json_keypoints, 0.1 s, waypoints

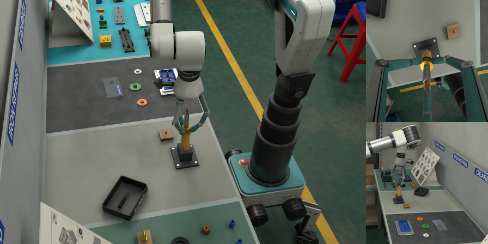R 420 176 131, 0 -1 -100, -69 -73 1, 21, tips 0 -17 198, 14 9 199, -14 10 199. Camera 624 996 973, -17 -70 -69, -98 20 3
{"arm": {"points": [420.7, 176.9, 251.5, 434.6, 191.2, 131.3, 406.2, 161.3, 131.6], "thumb": [0.0, -17.3, 197.9], "index": [14.1, 8.7, 198.8], "middle": [-14.3, 9.6, 199.1]}}

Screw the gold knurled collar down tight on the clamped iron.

{"arm": {"points": [421.4, 177.0, 252.7, 434.6, 178.7, 132.7, 408.4, 174.1, 132.7], "thumb": [0.0, 4.3, 190.1], "index": [-15.9, -8.3, 184.8], "middle": [15.2, -10.8, 184.1]}}
